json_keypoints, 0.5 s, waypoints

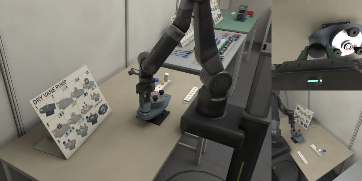R 349 160 142, 0 0 -100, 0 -100 0, 56. Base. Camera -133 1116 799, 43 -76 -48, -87 -50 1
{"arm": {"points": [349.8, 159.8, 262.1, 349.6, 197.6, 142.1, 349.4, 121.5, 142.2]}, "base": [0.0, 0.0, 0.000]}

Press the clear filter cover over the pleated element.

{"arm": {"points": [349.3, 159.6, 249.1, 349.1, 191.9, 129.1, 348.9, 127.0, 129.2]}}
